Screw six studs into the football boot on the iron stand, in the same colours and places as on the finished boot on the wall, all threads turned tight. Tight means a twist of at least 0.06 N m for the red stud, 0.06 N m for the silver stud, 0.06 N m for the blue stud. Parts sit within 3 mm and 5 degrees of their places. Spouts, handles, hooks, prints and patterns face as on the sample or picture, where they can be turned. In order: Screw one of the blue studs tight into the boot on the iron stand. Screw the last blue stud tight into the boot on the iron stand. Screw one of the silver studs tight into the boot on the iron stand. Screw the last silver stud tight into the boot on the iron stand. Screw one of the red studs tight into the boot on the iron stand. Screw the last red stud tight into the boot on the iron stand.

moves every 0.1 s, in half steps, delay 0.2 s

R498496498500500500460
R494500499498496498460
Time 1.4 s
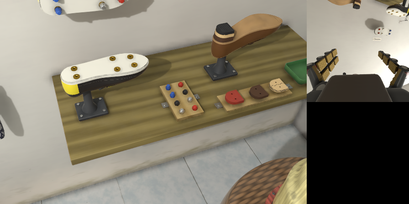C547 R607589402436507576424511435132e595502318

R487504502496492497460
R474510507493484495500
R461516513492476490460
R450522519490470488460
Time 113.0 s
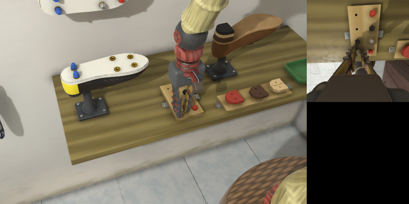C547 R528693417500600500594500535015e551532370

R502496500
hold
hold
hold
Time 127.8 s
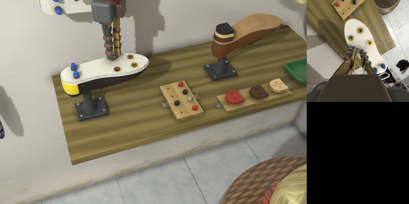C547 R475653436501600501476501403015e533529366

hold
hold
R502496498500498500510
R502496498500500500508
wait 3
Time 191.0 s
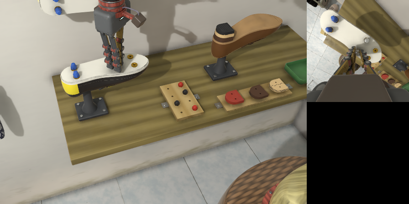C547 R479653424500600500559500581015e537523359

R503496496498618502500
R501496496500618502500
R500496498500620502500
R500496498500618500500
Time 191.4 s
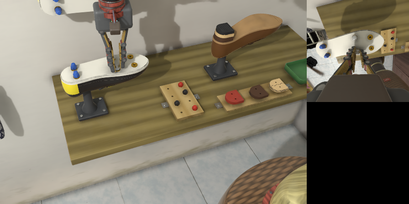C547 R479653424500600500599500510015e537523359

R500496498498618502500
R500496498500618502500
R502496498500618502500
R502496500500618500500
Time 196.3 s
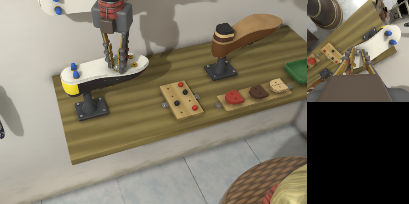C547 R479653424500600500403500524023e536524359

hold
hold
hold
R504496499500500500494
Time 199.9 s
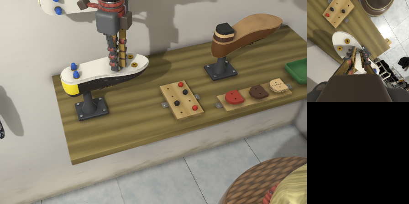C547 R479653424500600500467500406014e536524359

R502496498500500500510
R502496498500500500509
hold
hold
hold
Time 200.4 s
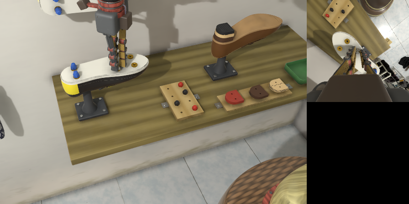C547 R479653424500600500466500406014e536523359

hold
hold
hold
R504482499500484500500
R508464501500464500500
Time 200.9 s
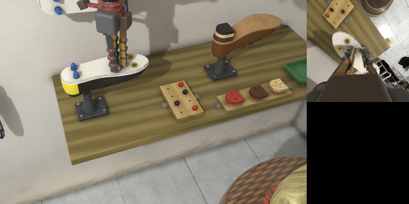C547 R479653424501600500466500406023e536524359

R525444509500440500503
R547438519500424500503
R577450535500410500503
R598474545500402500503
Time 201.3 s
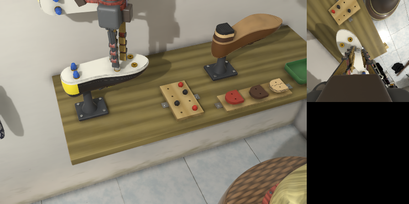C547 R482646425501600500496500400023e541519357

R609502549500398500503
R607518550502398498500
R601538545502398498500
R596552542502396498500
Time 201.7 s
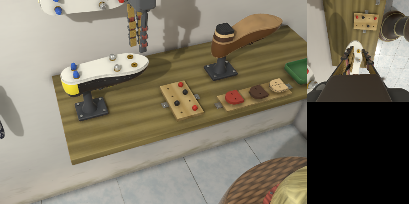C547 R501642434499600500560500420026e550518359

R586570538500396498500
R577582535502398498500
R562594528502410498500
R549602519502424498500
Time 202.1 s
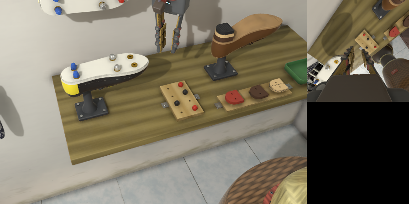C547 R517652442499600500596501471026e554521365

R532598512502442498500
R519586508502460498500
R510566502502480498500
R504548499
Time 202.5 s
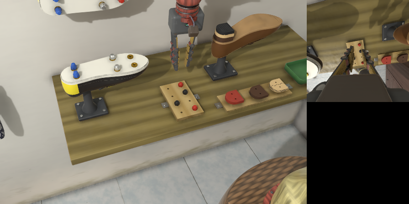C547 R528673447499600499597501525026e555530376

R500526498
R500512500
R500502500
hold
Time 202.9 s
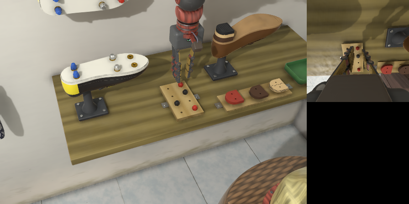C547 R529684447500600500594500534026e554536381

hold
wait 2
R502510498
R502524498500498500500
R500532498
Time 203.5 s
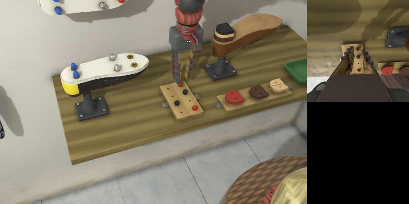C547 R529685448500600500594500534026e553537382

R500528500
R501520496
R503512496
hold
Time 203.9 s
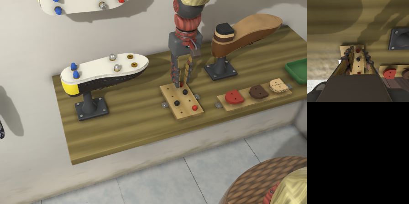C547 R528690448500600500594500535026e552541384

hold
hold
R500496498500500502483
hold
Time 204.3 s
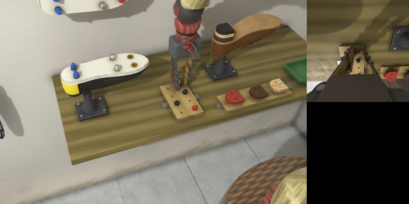C547 R529692448500600500594500535026e552542385

hold
hold
hold
hold
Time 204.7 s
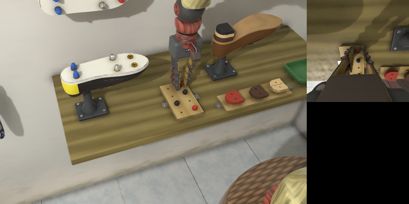C547 R529692447499600500594501535023e552542385

hold
hold
hold
hold
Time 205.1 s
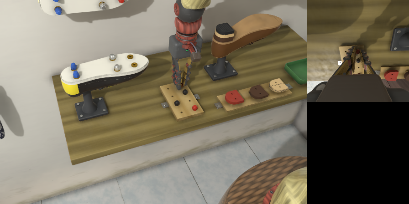C547 R529692447499600500594501535015e552542385

hold
hold
R502484498
R502466498500498500500
R500440498502484500500
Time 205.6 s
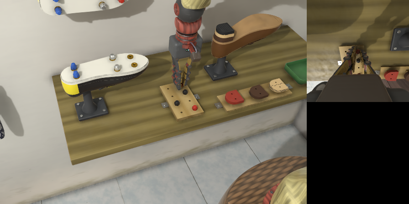C547 R529692447499600500594501535014e552542385

R499420496500468498500
R494402497500446498500
R488394498498426500500
R481394494498412500500
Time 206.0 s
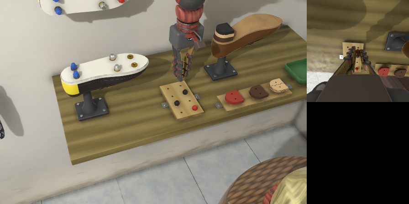C547 R528677447500600501584500554014e554532378

R471394493500406500500
R459398490500402500500
R447404488500400500500
R434418484500402498500
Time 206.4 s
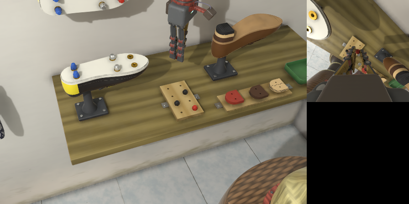C547 R522656446499600500535500594014e555523369

R422428481500402500500
R411448477498402500500
R406464479500404500500
R413488478500414500500
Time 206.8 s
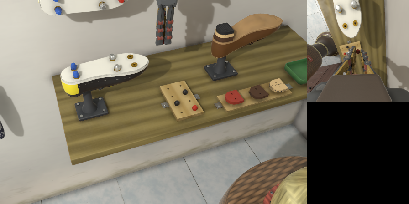C547 R507642443500600500466500594014e551519363

R424500482500426502500
R446514486500446502500
R465516491500464502500
R483514495500482502500
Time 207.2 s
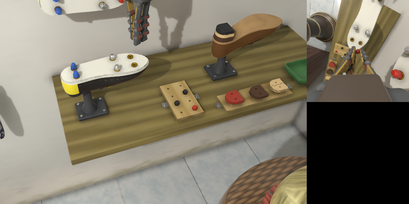C547 R490642439501600500423501564014e543522363

R494506497
R500502498
R502502498
hold
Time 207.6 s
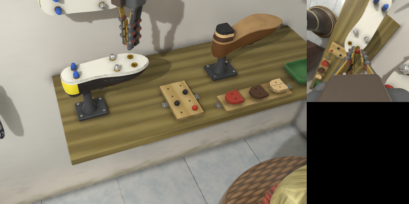C547 R488644438500600499418501558014e541523364

hold
hold
R504496499
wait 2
R504510501
R504522501
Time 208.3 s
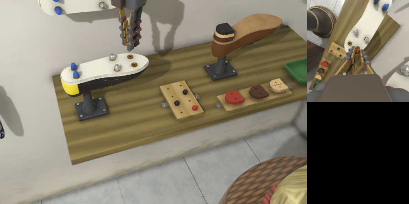C547 R488645438500600499418501558014e541523364

R504532499
R504528499
R504520499
R504510499
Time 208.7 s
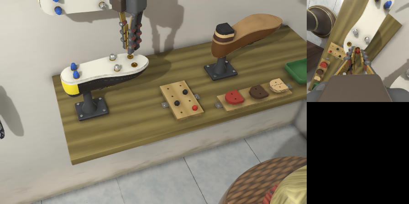C547 R488650439500600499418501558014e540526366

R502504498
R502502498
hold
hold
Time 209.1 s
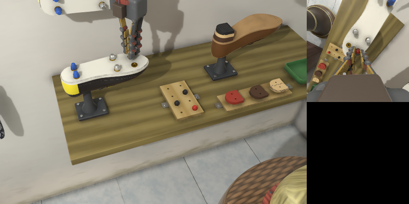C547 R488653439500600499418501558014e540526367

R504500499500522500500
R504500499500550500500
R504500499500582500500
R504500499500604500500
